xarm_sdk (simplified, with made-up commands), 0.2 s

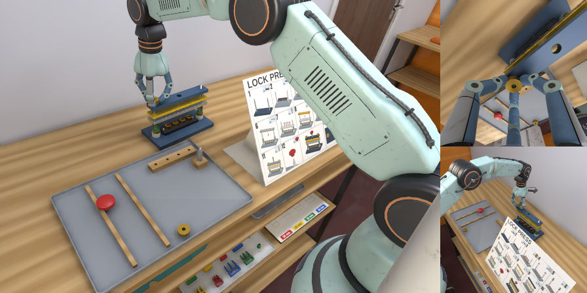R 653 89 151, 0 0 -100, -92 -38 0, 23, tips 0 -20 147, 18 10 146, -15 10 146. Base. Camera -29 428 612, 57 -52 -64, -61 -79 9
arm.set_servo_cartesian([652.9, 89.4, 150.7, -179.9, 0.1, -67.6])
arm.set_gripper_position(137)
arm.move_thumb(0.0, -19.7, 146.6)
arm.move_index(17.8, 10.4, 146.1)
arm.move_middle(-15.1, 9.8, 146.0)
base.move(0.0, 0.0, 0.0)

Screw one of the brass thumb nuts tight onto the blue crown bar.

arm.set_servo_cartesian([652.5, 89.3, 151.7, -180.0, -0.2, -67.7])
arm.set_gripper_position(46)
arm.move_thumb(0.0, -7.8, 141.0)
arm.move_index(2.7, 1.8, 138.1)
arm.move_middle(-2.5, 1.4, 138.9)
base.move(-0.1, 0.0, 0.0)
